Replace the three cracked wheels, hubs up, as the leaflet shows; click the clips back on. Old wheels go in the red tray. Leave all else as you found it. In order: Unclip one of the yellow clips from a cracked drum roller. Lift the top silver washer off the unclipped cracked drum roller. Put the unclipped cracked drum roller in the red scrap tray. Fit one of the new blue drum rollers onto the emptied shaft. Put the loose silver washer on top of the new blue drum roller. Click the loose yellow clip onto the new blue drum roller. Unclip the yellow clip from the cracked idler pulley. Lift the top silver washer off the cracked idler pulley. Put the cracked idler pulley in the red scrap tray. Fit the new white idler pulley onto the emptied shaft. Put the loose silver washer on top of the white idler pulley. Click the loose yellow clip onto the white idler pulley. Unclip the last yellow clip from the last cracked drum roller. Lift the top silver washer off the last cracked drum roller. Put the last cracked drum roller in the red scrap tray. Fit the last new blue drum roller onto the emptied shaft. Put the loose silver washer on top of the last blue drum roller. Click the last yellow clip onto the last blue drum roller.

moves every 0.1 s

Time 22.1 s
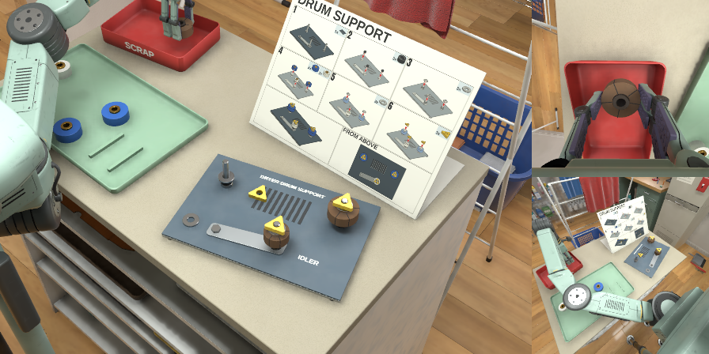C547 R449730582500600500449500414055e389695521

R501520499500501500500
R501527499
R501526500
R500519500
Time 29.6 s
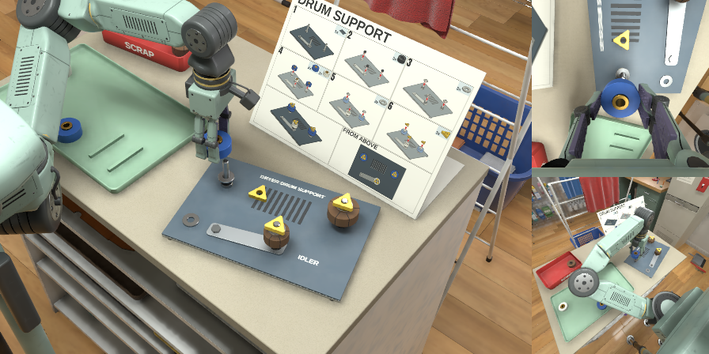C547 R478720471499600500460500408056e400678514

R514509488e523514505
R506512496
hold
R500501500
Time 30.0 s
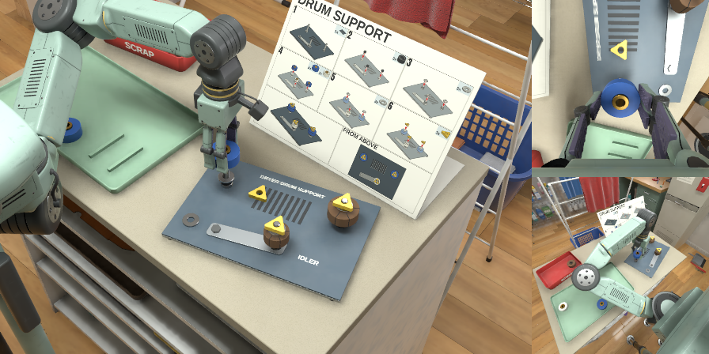C547 R481723469500600500460500408056e406682516

hold
hold
R500502500
R500505500
R500508500
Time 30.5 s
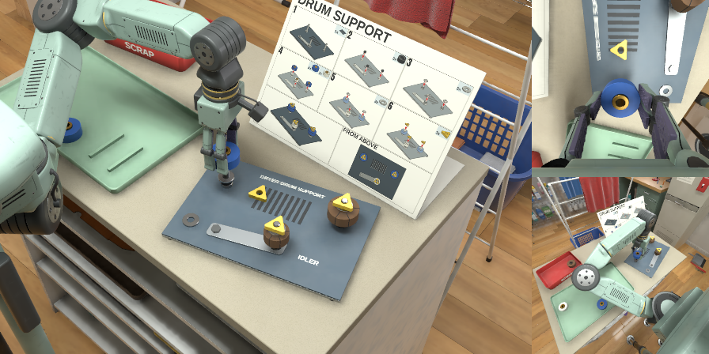C547 R481724469500600500460500408056e406682516

R500510500
R500518500
R500525500
R500523500
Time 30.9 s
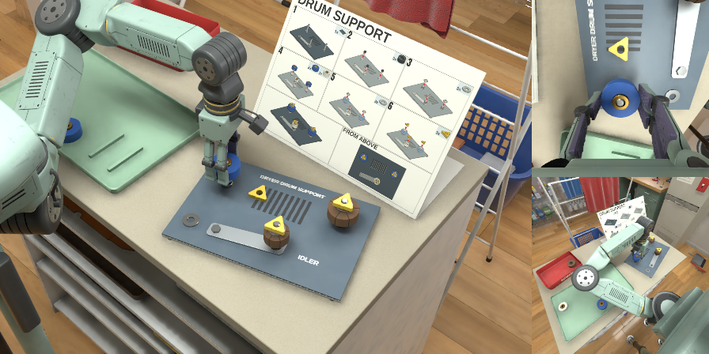C547 R481733469500600500460500408056e406685517

R500514500
R500506500
hold
hold
R500500500500500500529
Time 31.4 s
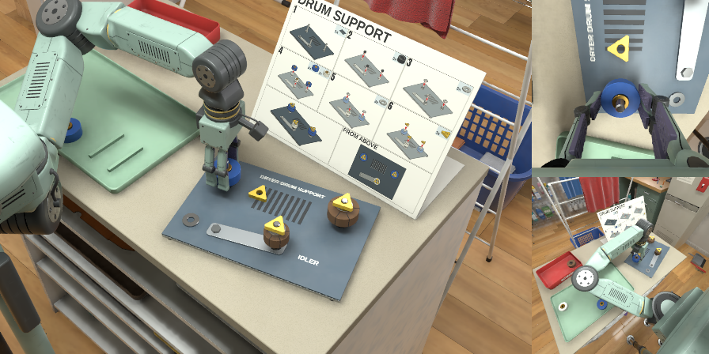C547 R481735469500600500460500408056e406687518

R500498500
R500492500
R500485500
R500476500
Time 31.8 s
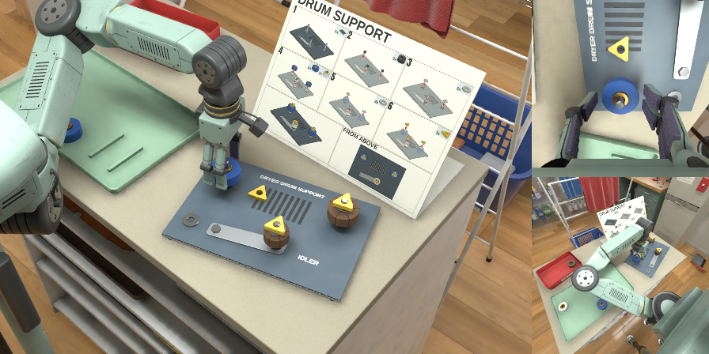C547 R481732469500600500460500408076e406686517

R499472499
R496474494
R492482488
R484491476
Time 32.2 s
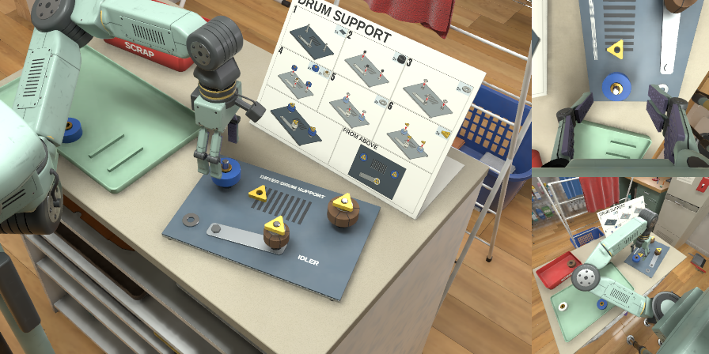C547 R479722467500600500460500408085e406681515

R476501465
R472511460e501498499
R473518461e511511504
R479527469e514516506
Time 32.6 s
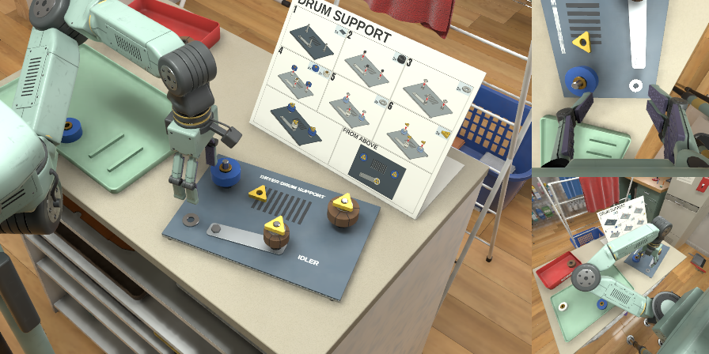C547 R469725451500600501460501408085e407680515

R487531480e510513505
R493529489
R497522495
R499512499
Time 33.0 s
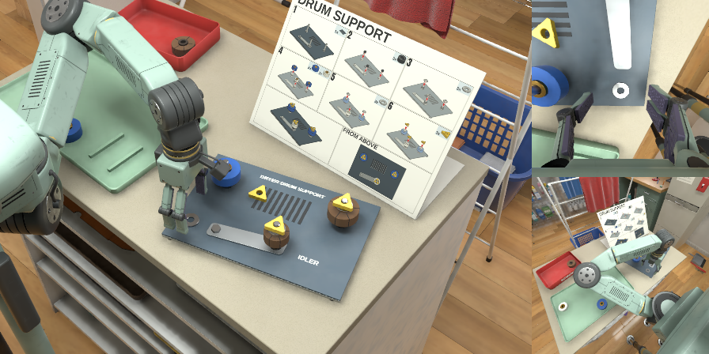C547 R465736446500600500460500408085e410684516

hold
hold
hold
R500507500500500500460
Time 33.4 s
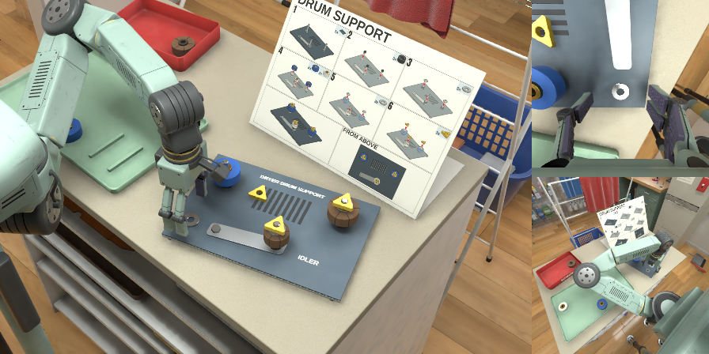C547 R465737446500600500460500408085e409685516

R500513499500500500460
R500512499500500500460
R501506500500500500460
R500502500500500500460
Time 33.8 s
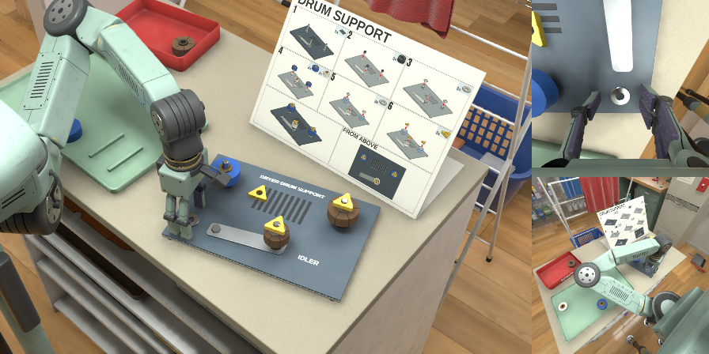C547 R465742446500600500460500408058e410686517

R500501500500500500460
R500500500500500500460
R500500501500500500460
R500500501500500500464
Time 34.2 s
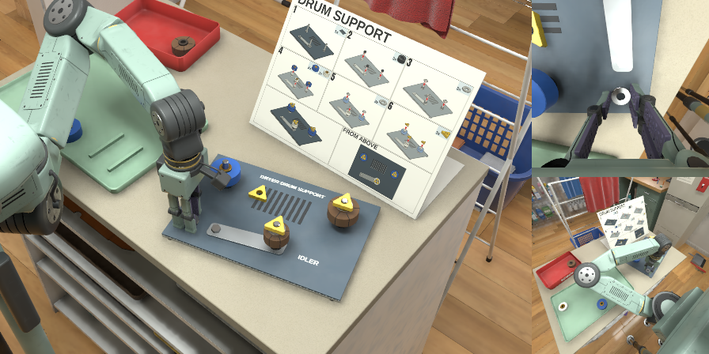C547 R465742446500600500460500408030e410686517

hold
hold
R500496500
R500491500
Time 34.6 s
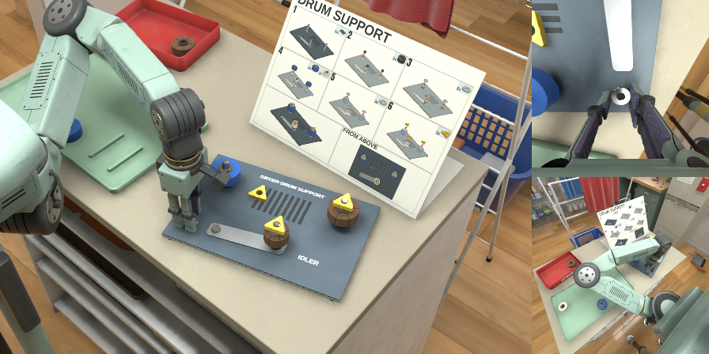C547 R465741446500600500460500408029e410686517

R501480502
R504471505
R510465514
R517465525
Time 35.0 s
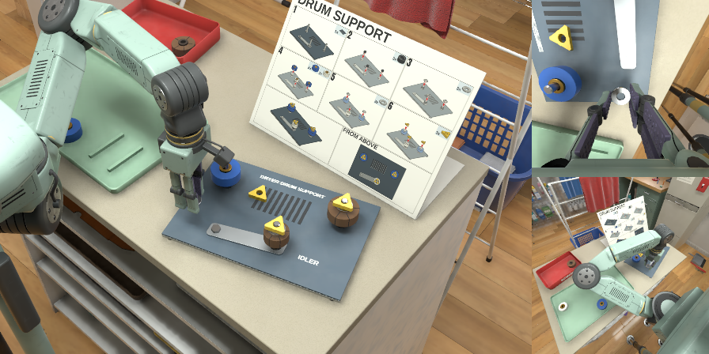C547 R468728450500600500460500408029e408683516

R523471535
R527481540
R525490537
R521496532
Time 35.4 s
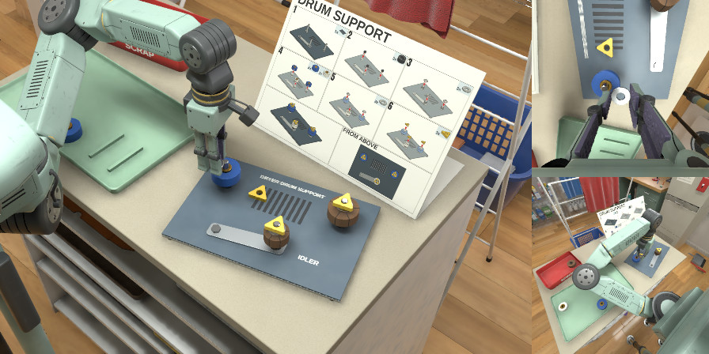C547 R478721465499600499460499408029e408684516

R514504521
R508509511
R503508504
R501504501
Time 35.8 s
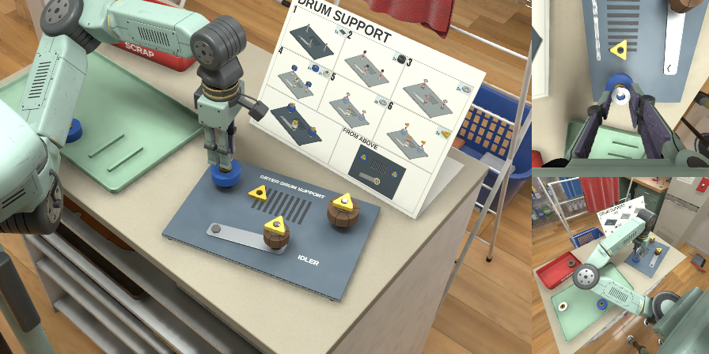C547 R481723469500600500460500408029e408686517

hold
hold
R500502500
R500505500
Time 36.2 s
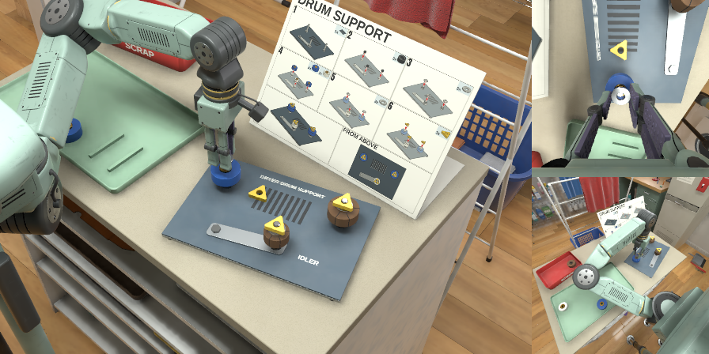C547 R481724469500600500460500408029e408686517

R500508501
R500510501
R500510500
R500509500
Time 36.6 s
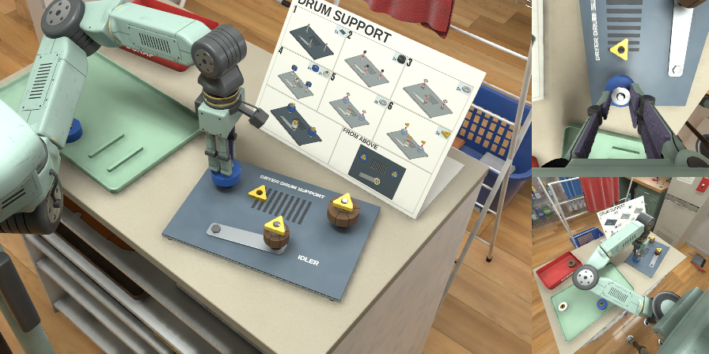C547 R481728469500600500460500408029e408688518

R500506500
hold
hold
R500499500500500500540
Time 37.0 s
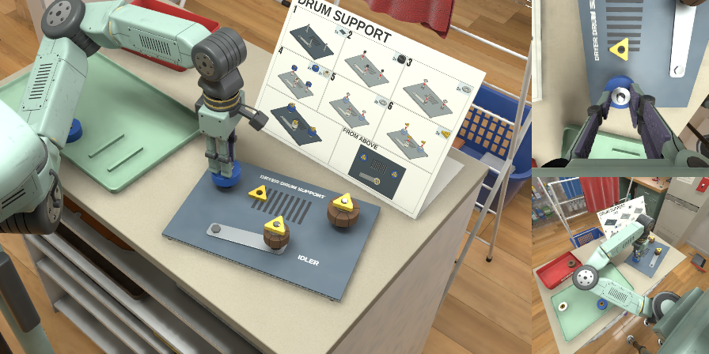C547 R481729469500600500460500408029e408689518

R500498500500500500540
R500496500500500500540
R500493500500500500540
R500490500500500500540
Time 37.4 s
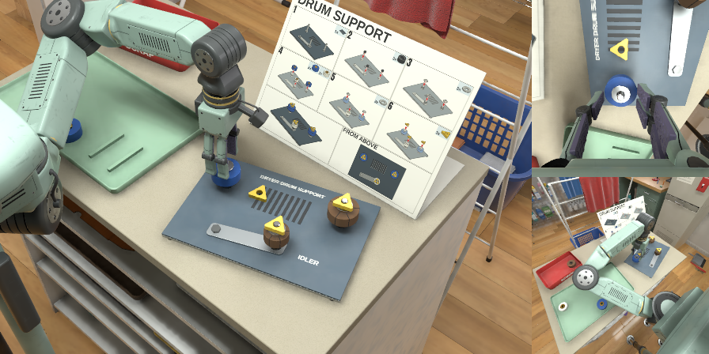C547 R481727469500600500460500408057e408688518

R502488499500500500534
R510488496
R520491492
R530498487e532497492
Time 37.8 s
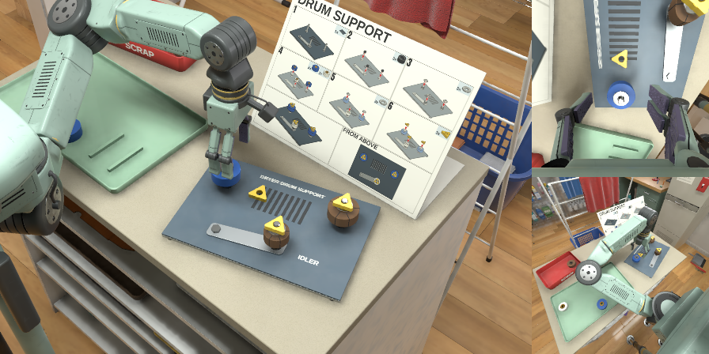C547 R487723467500600500460500408087e412685516

R534507486
R529520488
R520530493
R510530497
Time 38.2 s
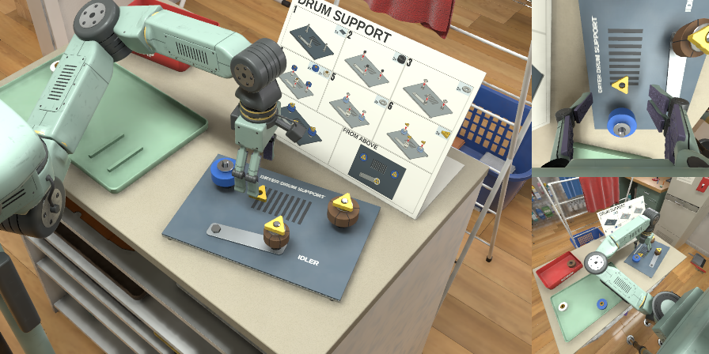C547 R497732463499600500460500408087e424687513

R504523499
R501512499
hold
hold
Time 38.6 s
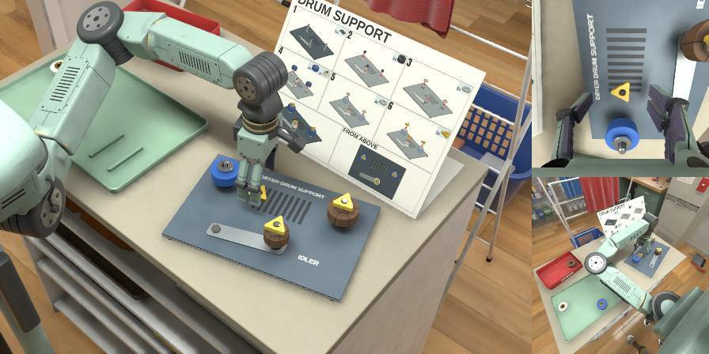C547 R498736463500600500460500408087e425689514

hold
R500509500500500500460
R500516500500500500460
R500515500500500500460
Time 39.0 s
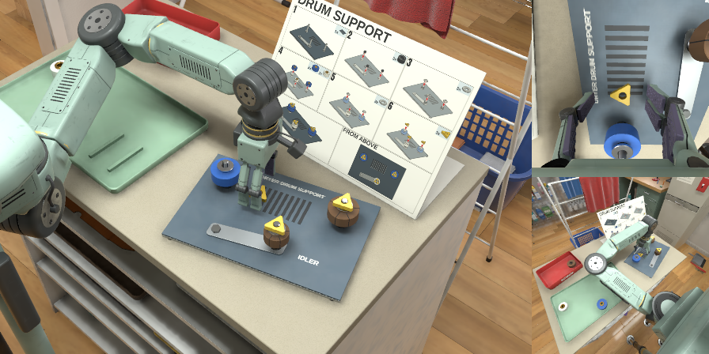C547 R498740463499600500460500408078e425691515

R500508500500500500460
R500503499500500500460
R500501500500500500460
R500500500500500500460
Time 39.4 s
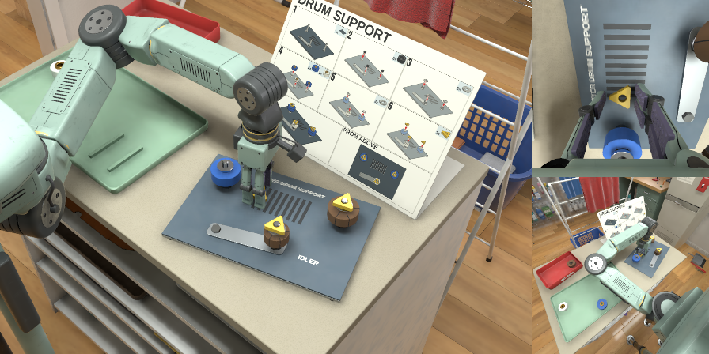C547 R498742463500600500460500408043e425692515

R500500500500500500460
R500500500500500500462
hold
hold
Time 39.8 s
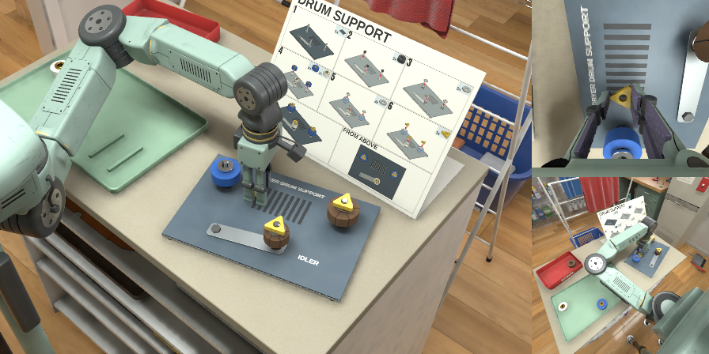C547 R498742463500600500460500408032e425692515

R500496500
R500491500
R499479500
R497468501
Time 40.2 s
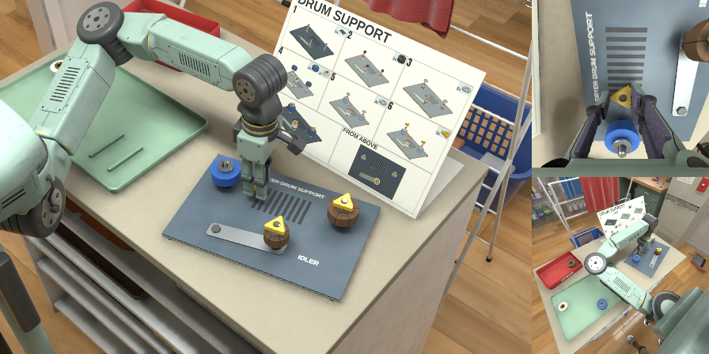C547 R498735463500600500460500408032e425690514

R490461505
R482461509
R472472513
R467488515
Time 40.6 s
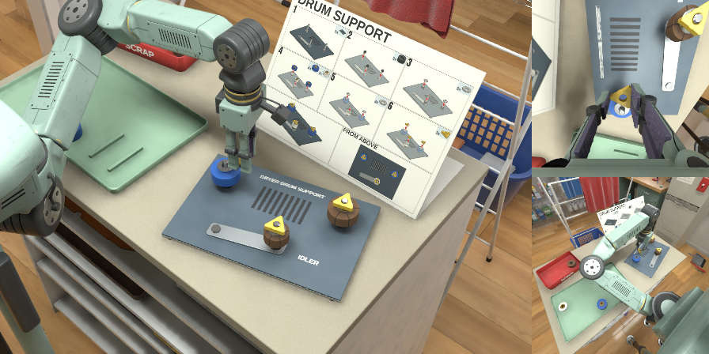C547 R489722467500600500460500408032e418684514

R471501514
R479506510
R489506505
hold
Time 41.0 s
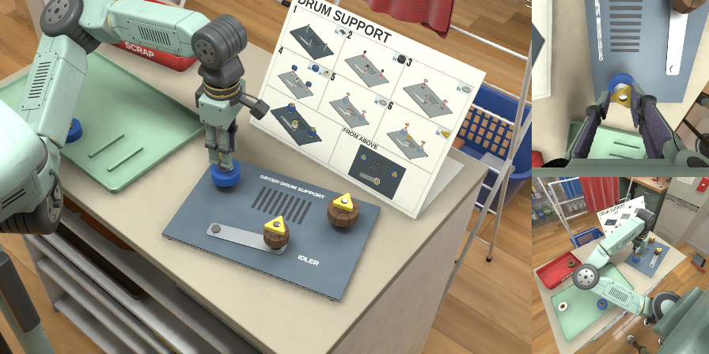C547 R481724470500600500460500408032e408686517

hold
hold
R500502500
R500505500
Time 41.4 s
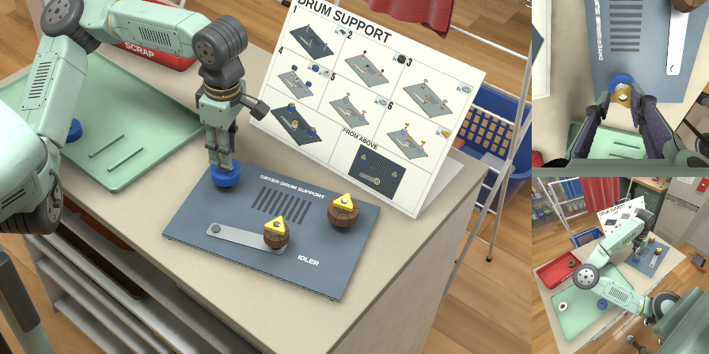C547 R481724470500600500460500408032e408686517

R500508500
R500509500
R500510500
R500511500
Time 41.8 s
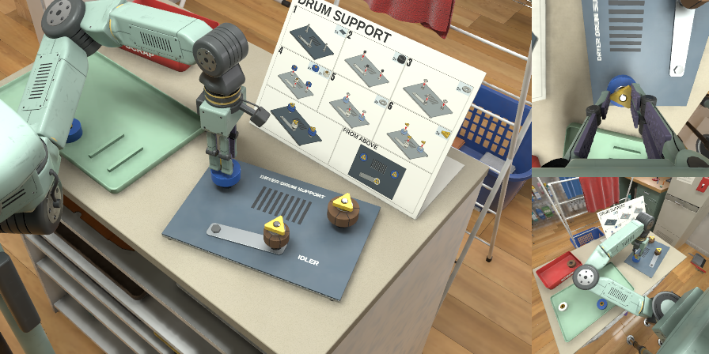C547 R482728470500600500460500408032e408688518

R500511500
R500513500
R500513500
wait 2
R500506500
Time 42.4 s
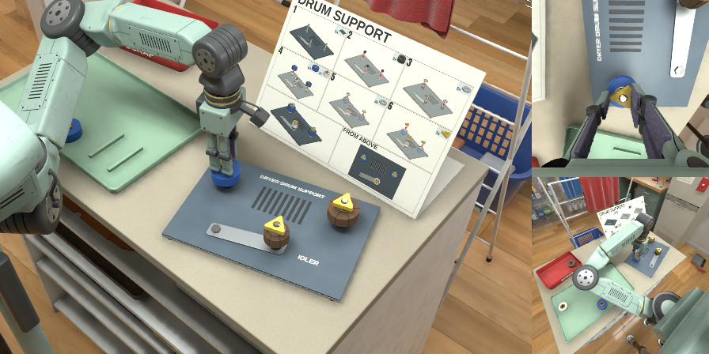C547 R482728470500600500460500408032e408688518

R500500500
R500498500
hold
hold
R500499500500500500540
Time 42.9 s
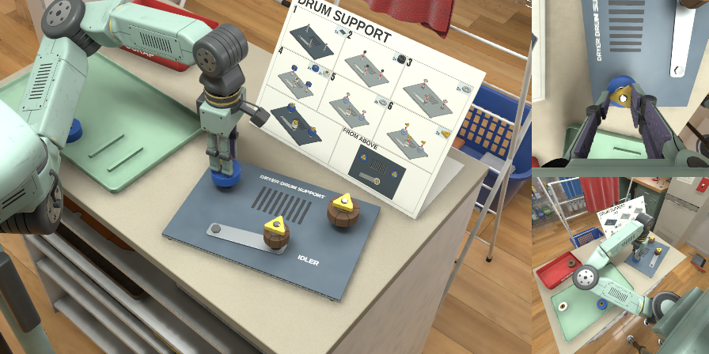C547 R482728470500600500460500408032e408688518

R500500500500500500540
R500500500500500500540
R500501500500500500540
R500498500500500500540
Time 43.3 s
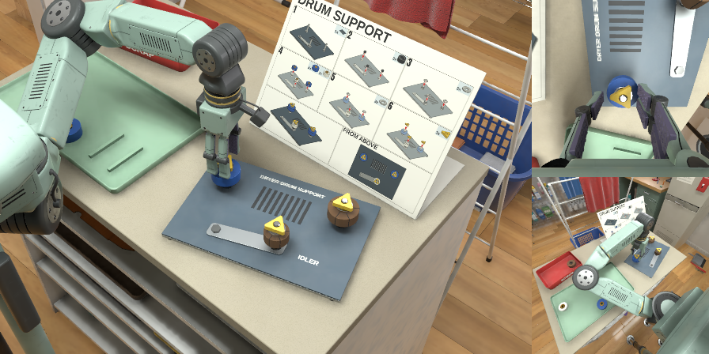C547 R482728470500600500460500408059e408688518

R499495500500500500533
R500492500
R501490499
R505489493
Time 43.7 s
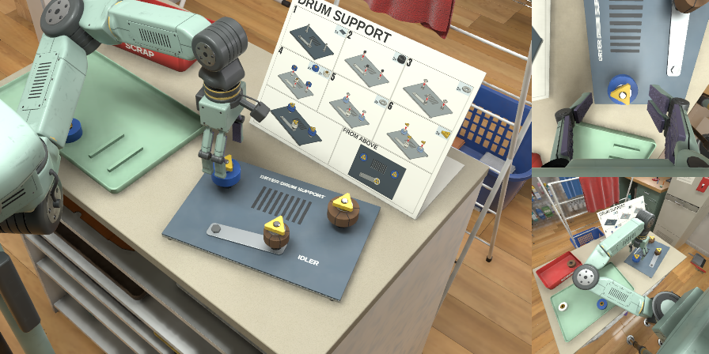C547 R482724470500600500460500408087e408687517

R509490485
R516494473
R523497464e537490486
R526499459
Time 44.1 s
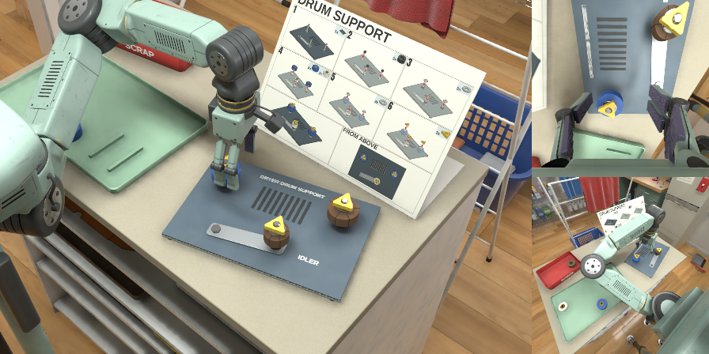C547 R489722458500600500460500408087e418682513

R527500458
R527499457
R526499458e543499478
R524499462e543508480
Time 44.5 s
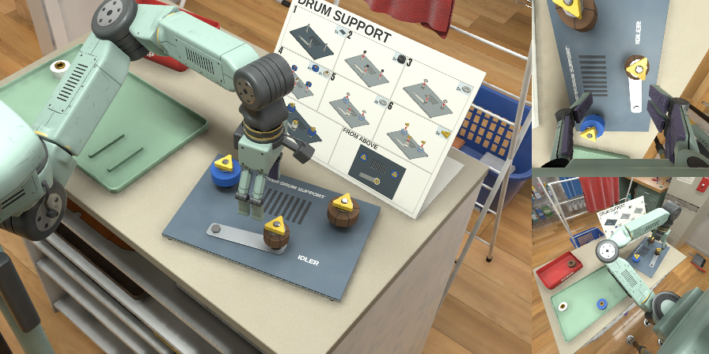C547 R500721440499600500460500408087e436679504

R520501469e534508483
R514504478
R508506486
R503505494
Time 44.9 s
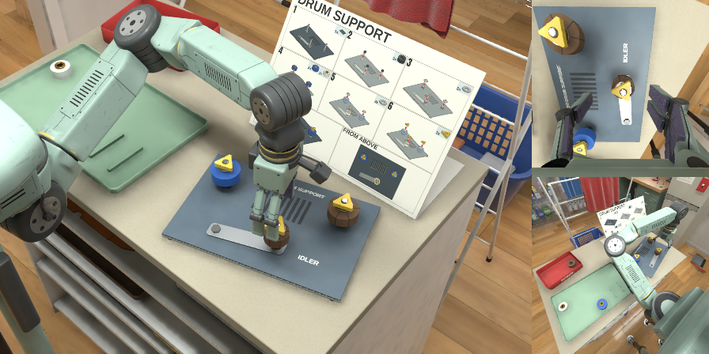C547 R506723432500600500460500408087e447681498

R501502498
hold
hold
R500507500500501500460
R500513500500501500460
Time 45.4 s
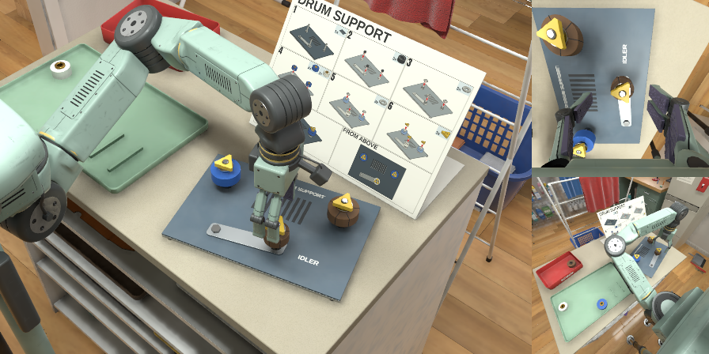C547 R506724432500600500459500409087e447681498

R500512500500500500460
R501507500500500500460
R500503500500500500460
R500501500500500500460
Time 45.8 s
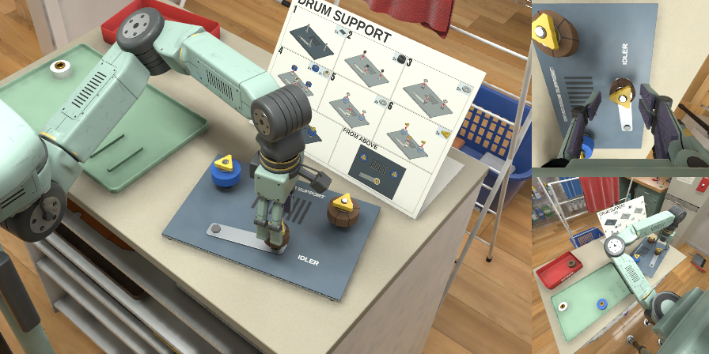C547 R506728432500600500459500409057e448683499

R500500500500500500466
hold
hold
hold
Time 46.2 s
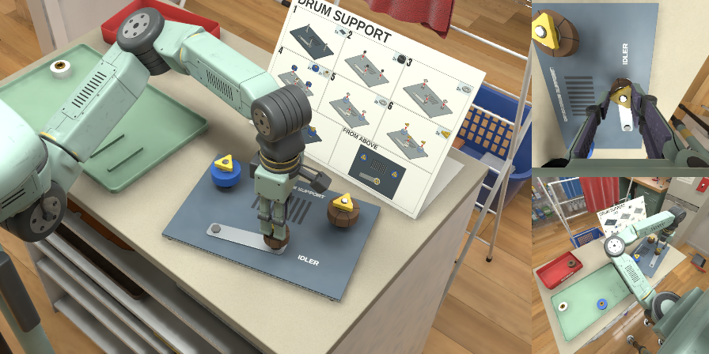C547 R506728432500600500459500409033e448683499

R500497500
R500494500
R500490500
R500489501
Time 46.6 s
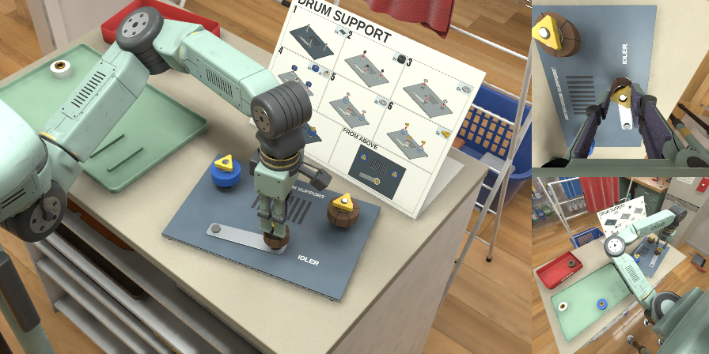C547 R506726432500600500459500409032e447682499

R503488506
R506489514
R512498528
R518510540
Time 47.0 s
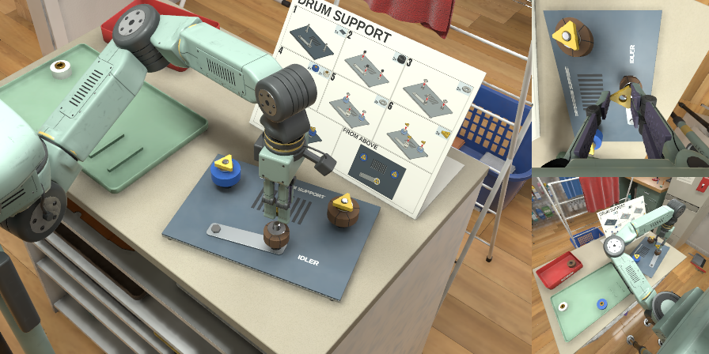C547 R509722438500600500459500409032e446682500

R518526541
R515535534
R509538521
R504533509
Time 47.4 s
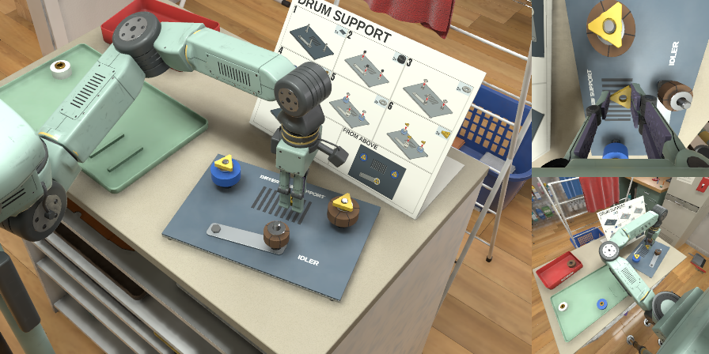C547 R515735452499600499459499409032e444690505

R501523503
R500514501
R500505500
hold
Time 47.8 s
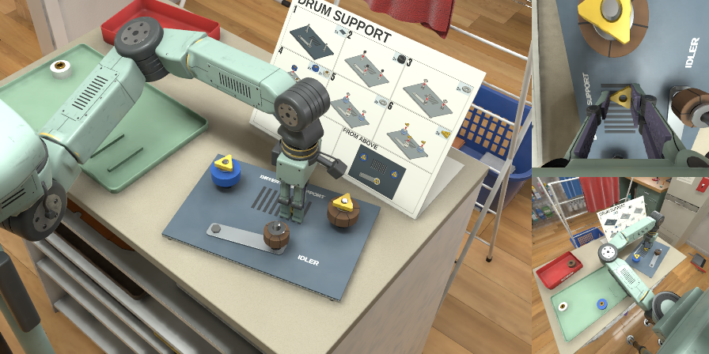C547 R515741453500600500459500409032e443693506

hold
R500500500500500500540
R500498500500500500540
R500494500500500500540
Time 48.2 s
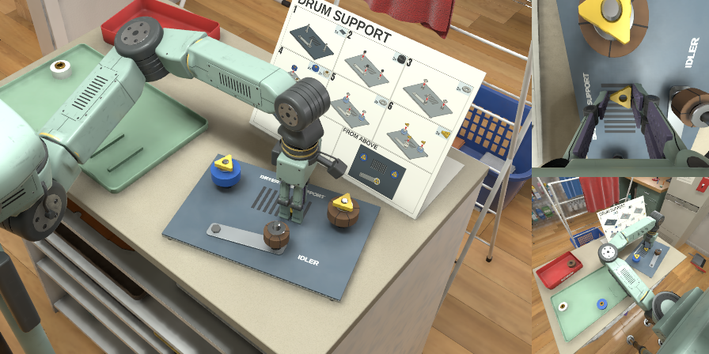C547 R515741453500600500459500409042e443693506

R500488499500500500540
R500479498500500500540
R499471497
R496465491
